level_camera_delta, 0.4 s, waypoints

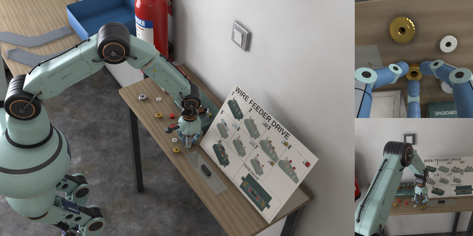R 54 1345 1116, 0 100 0, 7 0 100, 18, tips 0 -17 146, 15 9 146, -15 8 146. Base. Camera 1361, 0 73 68, 100 -1 0

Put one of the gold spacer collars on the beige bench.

R499502500500500500486t500502499i497498499m503498499
